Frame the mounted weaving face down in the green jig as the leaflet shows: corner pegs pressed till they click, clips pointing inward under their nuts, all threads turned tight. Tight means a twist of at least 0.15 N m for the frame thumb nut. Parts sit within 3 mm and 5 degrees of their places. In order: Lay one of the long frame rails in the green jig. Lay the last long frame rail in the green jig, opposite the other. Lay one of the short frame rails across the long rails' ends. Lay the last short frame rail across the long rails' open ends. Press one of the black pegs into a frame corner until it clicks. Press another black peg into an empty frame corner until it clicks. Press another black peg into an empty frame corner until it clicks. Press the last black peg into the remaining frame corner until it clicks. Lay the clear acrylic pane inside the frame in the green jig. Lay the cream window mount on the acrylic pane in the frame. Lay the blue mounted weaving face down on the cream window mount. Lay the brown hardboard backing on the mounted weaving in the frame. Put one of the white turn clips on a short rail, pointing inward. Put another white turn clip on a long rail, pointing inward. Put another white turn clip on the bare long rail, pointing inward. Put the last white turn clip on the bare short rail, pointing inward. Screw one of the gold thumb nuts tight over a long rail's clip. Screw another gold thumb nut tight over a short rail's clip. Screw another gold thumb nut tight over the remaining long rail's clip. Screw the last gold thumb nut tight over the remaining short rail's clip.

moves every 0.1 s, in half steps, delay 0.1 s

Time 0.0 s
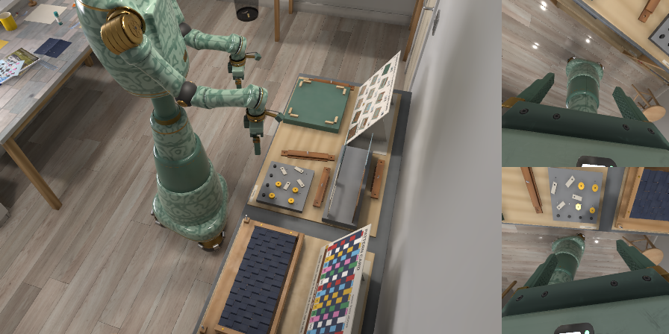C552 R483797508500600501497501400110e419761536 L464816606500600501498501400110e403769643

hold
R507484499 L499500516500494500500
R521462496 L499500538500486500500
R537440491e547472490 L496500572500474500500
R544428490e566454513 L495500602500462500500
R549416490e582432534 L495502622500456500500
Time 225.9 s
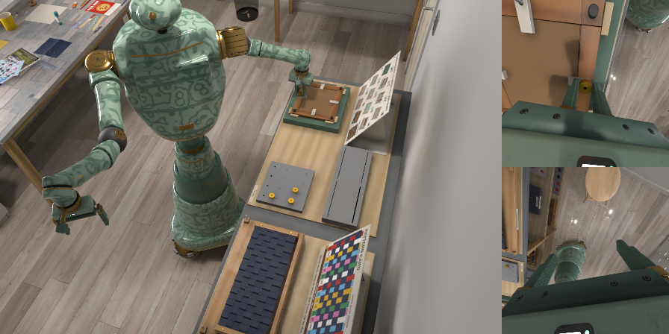C552 R349785413501600500403501476110e364757478 L535863640501600500422500563024e465787643

L501502501500614500500e497508494
L501502501500614500500e497508494
L500502500500614500500
L501502501500594500500
L500502500500566500500e501494504
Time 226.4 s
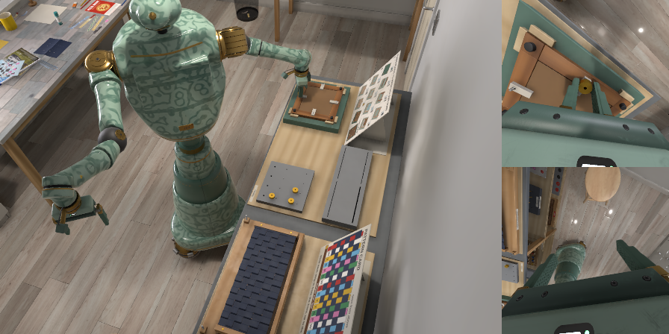C552 R349785413501600500403501476110e364757478 L535863641500600500509500600024e466786644

L500502500500536500500
hold
hold
hold
L500500500500500500500
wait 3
L500500500500500500510
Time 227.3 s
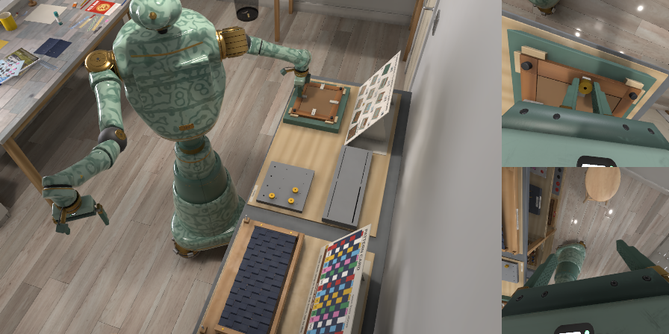C552 R349785413501600500403501476110e364757478 L535863641501600500525500597024e465785644

L500500500500500500509
hold
hold
L500500500500482500500
L500500500500440500500
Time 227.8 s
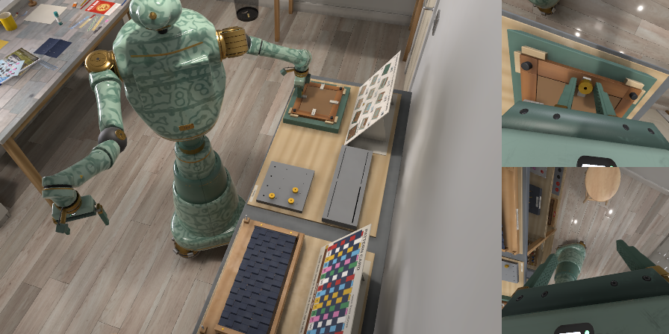C552 R349785413501600500403501476110e364757478 L535863640500600500524500597033e465786644

L501500501500404500500e496512490
L501500501500390500500
L500500500501390501500e496518487
L500500500501388501500
L499500499500386500500
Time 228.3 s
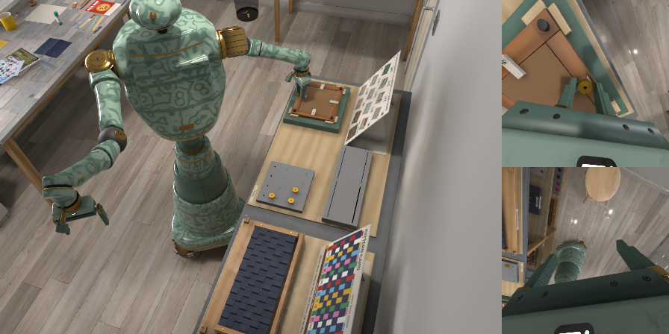C552 R349785413501600500403501476110e364757478 L535863641500600500441500581033e465789641

L500500500501386499500e494516486
L500500500501388499500
L500500500500388500500e497518483
L500500500500388500500
L500500500500386500500e499518482
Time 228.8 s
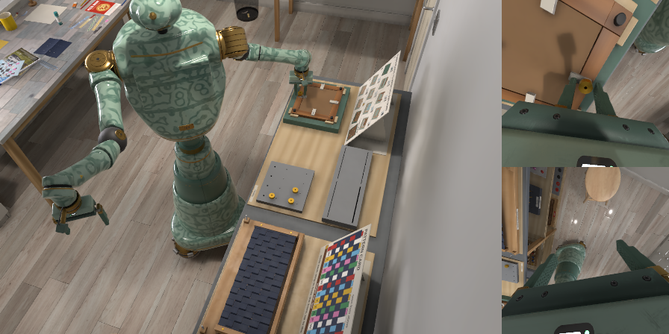C552 R349785413501600500403501476110e364757478 L535863641501600500400501491033e464793638

L500500500500388500500
L500500500500388500500e500520480
L500500500500388500500
L500500500500388500500
L500500500501388501500e500520477
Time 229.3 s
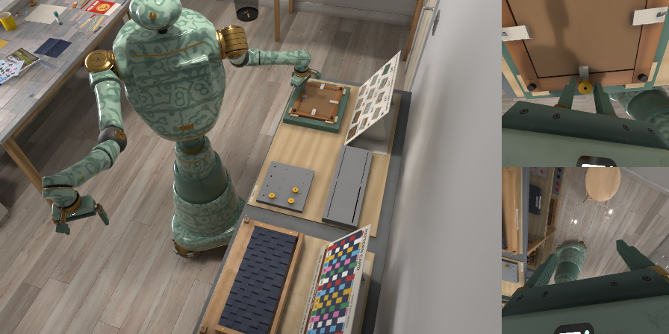C552 R349785413501600500403501476110e364757478 L535863641501600500455501411033e463798633

L499500501501388501500
L500500500500388500500
L500500500500388500500e501522470
L499500499500388500500
L500500500500390500500
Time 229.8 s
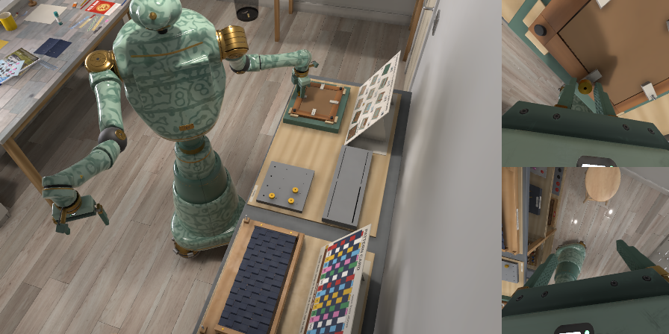C552 R349785413501600500403501476110e364757478 L535863641500600500553500415033e464804626

L500500500501388499500e507522467
L500500500501388499500
L500500500500396500500
L500498500501416501500
L500498500501444501482
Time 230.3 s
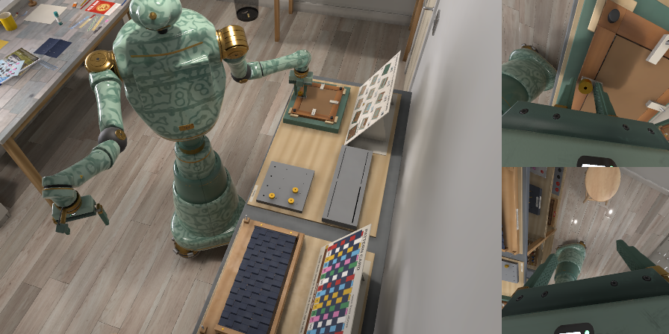C552 R349785413501600500403501476110e364757478 L535863641501600500600499496033e466808618

L500500500500474500500
hold
hold
L500500500500518500500
L500500500500558500500
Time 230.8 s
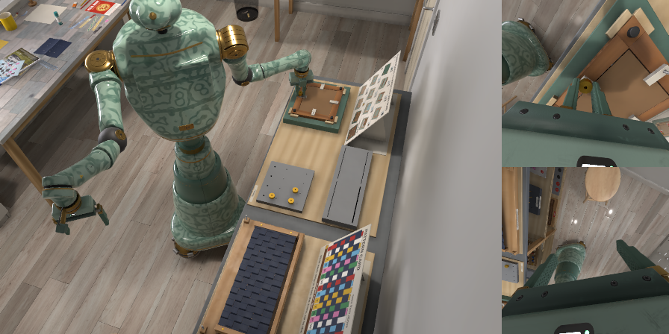C552 R349785413501600500403501476110e364757478 L535863641500600501599500513023e466809617

L499500501500594500490
L500500503500610500500e492482531
L501500501500612500500
L501500501500612500500
L501500501500612500500
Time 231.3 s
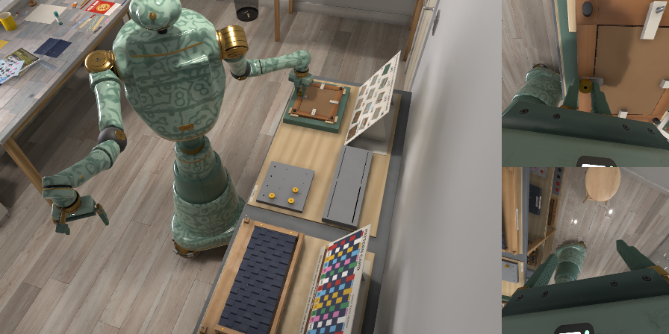C552 R349785413501600500403501476110e364757478 L535863641501600501574500432023e464804626

L501500501500612500500e499480527
L501500501499612501500
L501500501499612501500
L500500500500612500500e500482520
L500500500500612500500
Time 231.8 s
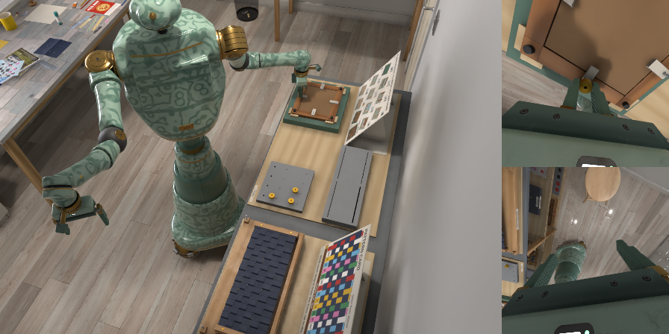C552 R349785413501600500403501476110e364757478 L535863641501600501481501402023e463798633

L500500500500612500500
L500500500500612500500e504484518
L501500499500610503500
L500500500501612501500
L500500500500612500500e503486514
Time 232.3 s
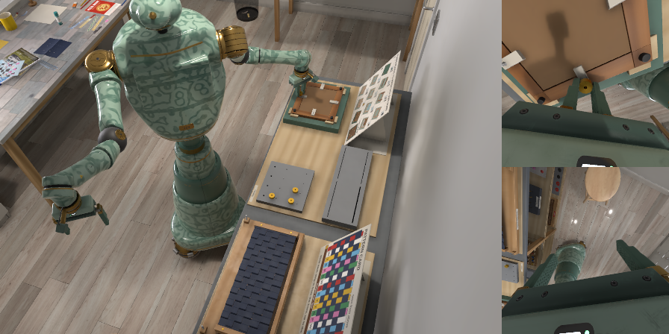C552 R349785413501600500403501476110e364757478 L535863641500600501406500465023e464793638

L500500500500612500500
L499500499500614500500
L499500499500612500500e504486513
L500500500501612501500
L500500500501612501500e507488510
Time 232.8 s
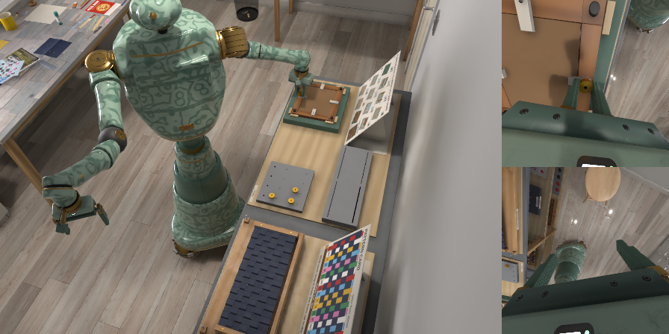C552 R349785413501600500403501476110e364757478 L535863641501600500421500562023e465789641

L499500501501612501500
L499500501500612500500
L499500501500604500500e503488508
L499500501501582501500
L499500501501556501500
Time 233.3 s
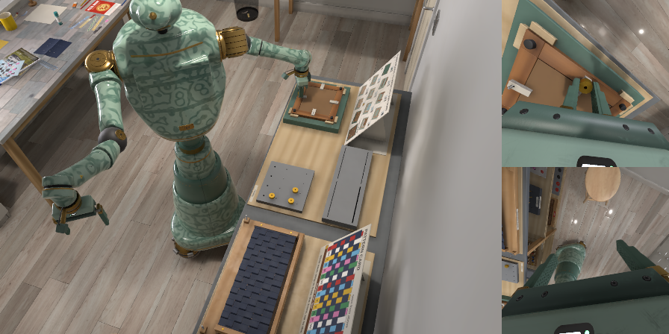C552 R349785413501600500403501476110e364757478 L535863640501600500507500600023e466786644

L499500501501528501500
hold
hold
L497500503500500500511
L497500503500492500500
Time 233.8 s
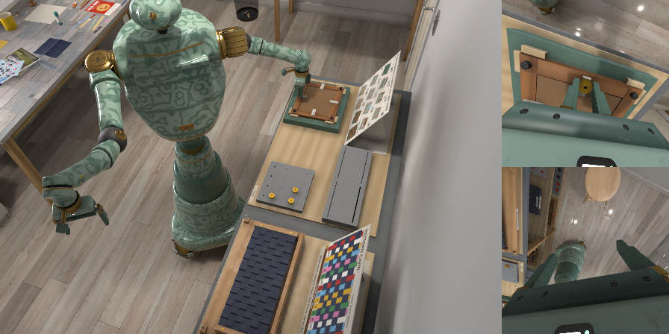C552 R349785413501600500403501476110e364757478 L535863640501600500525500597023e466785644

L499500501501450501500e497508494
L501500501503406500500
L501500501501384499500e496516487
L501498499500378500500
L499500499500378500500e494518486
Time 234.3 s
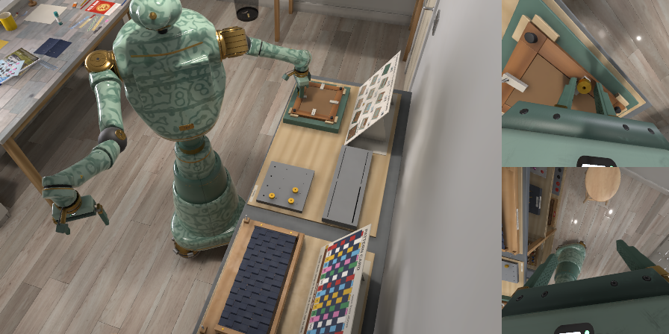C552 R349785413501600500403501476110e364757478 L535863641501600501459500591034e465788642

L500500500500380500500
L500500500500380500500e494520483
L500498500501380499500
L500500500501380499500
L500500500500378500500e497520483
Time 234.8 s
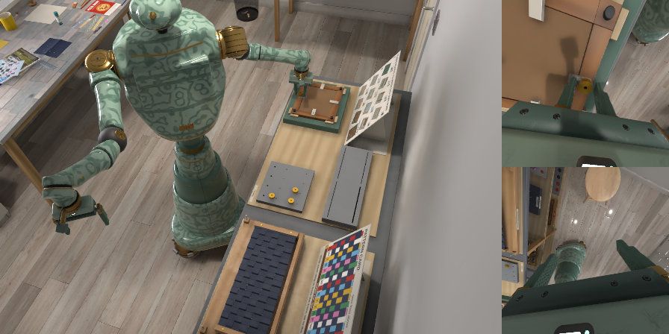C552 R349785413501600500403501476110e364757478 L535863641501600501400501506034e463792639

L500500500500378500500
L499500499500380500500e499522479
L500500500500382500500
L500500500500380500500
L500500500500378500500e501522476
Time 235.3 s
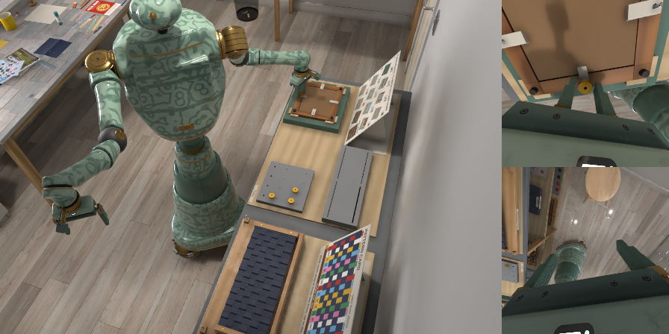C552 R349785413501600500403501476110e364757478 L535863641501600501450501414034e463797634

L500500500500378500500
L499502499500380500500e503524472
L500500500500380500500
L500500500500380500500e504524467
L500500500500380500500
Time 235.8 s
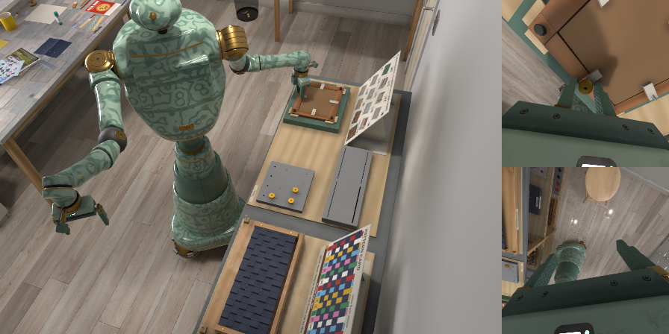C552 R349785413501600500403501476110e364757478 L535863641501600500555500416034e464804626

L500500500500380500500
L500498500503380500500e510522462
L500498500503380500500
L500500500500384500500
L500500500500404500500
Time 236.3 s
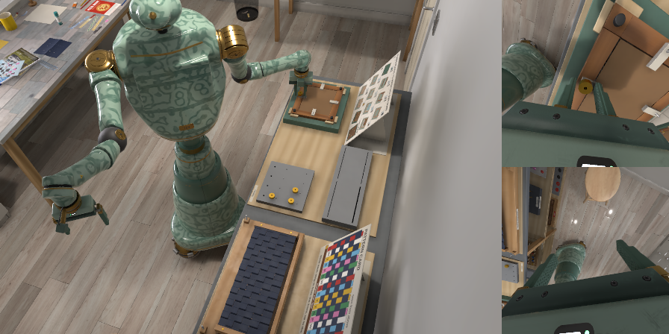C552 R349785413501600500403501476110e364757478 L535863641500600501599499511034e466809616

L500500500500430500482
L500500500501462499500
hold
L500500500
L500500500500510500500
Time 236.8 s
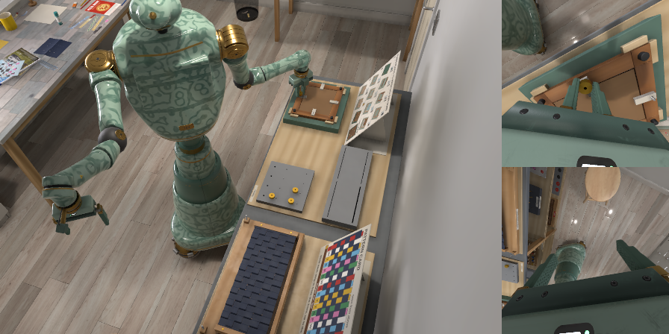C552 R349785413501600500403501476110e364757478 L535863641501600501586499552023e467811612

L500500500500550500490
L500500500500594500500
L500500500500616500500
L500500500500620503500e490480538
L500500500500622503500
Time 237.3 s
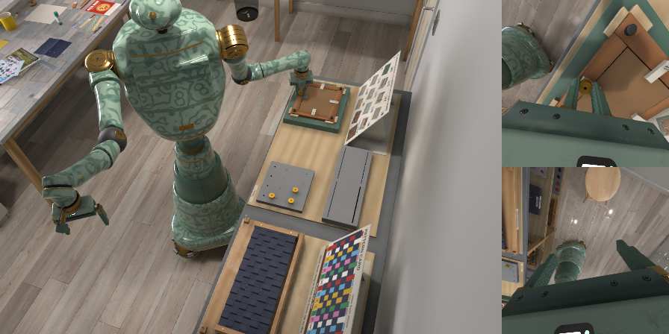C552 R349785413501600500403501476110e364757478 L535863641501600501599499487023e465807621

L500500500500620500500
L499500501500622500500
L500500503500622500500e499478530
L500500503500620503500
L501500501501622501500
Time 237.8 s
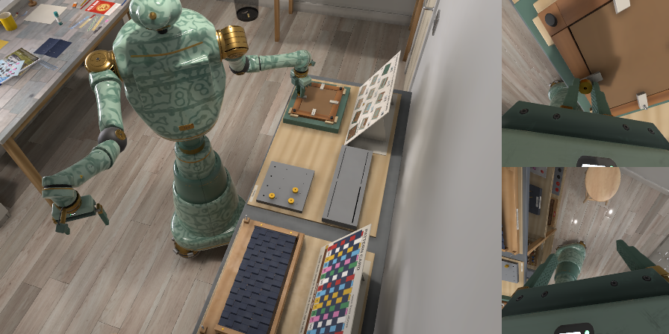C552 R349785413501600500403501476110e364757478 L535863641501600500534500406023e463801630

L501500501500622500500e499480524
L500500503500618500500
L499500501501620501500
L499500501501620501500e503482520
L500500500501622501500
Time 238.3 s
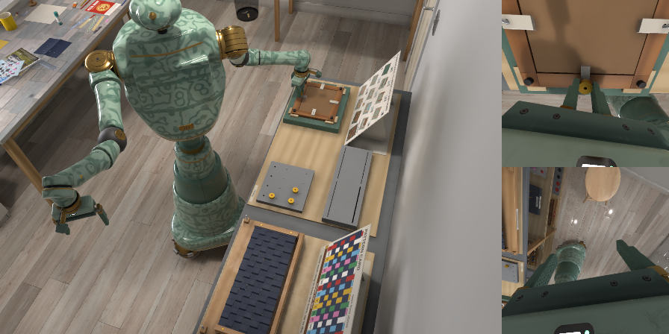C552 R349785413501600500403501476110e364757478 L535863641501600500431501427023e463795636

L500500500500620500500
L500500503500620500500e504482516
L500500503500620500500
L500500503501620501500e504484513
L500500500500620500500
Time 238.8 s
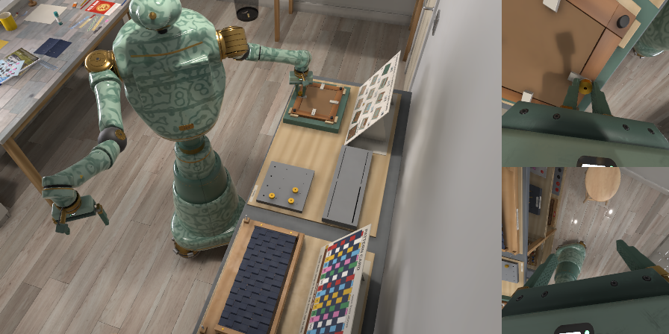C552 R349785413501600500403501476110e364757478 L535863641501600500404501528023e464790640

L500500500500622500500e504486513
L500500500500622500500
L499500501501620501500e506486511
L499500501501616501500
L499500501500596500500
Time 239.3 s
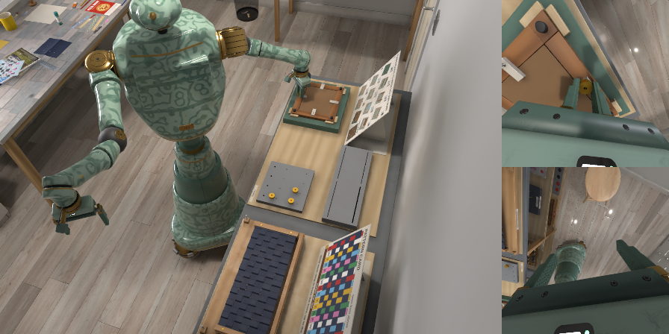C552 R349785413501600500403501476110e364757478 L535863641500600500481500598023e466786644

L499500501500572500500
L501500501501538501500e503500500
hold
hold
hold
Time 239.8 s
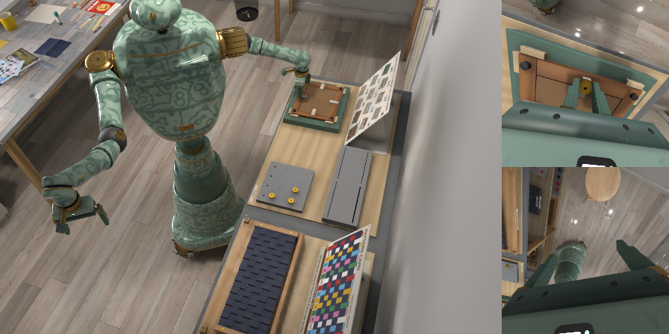C552 R349785413501600500403501476110e364757478 L535863641500600501525499597023e466785644

L499500501500500500511
hold
hold
hold
L500498500501476499500
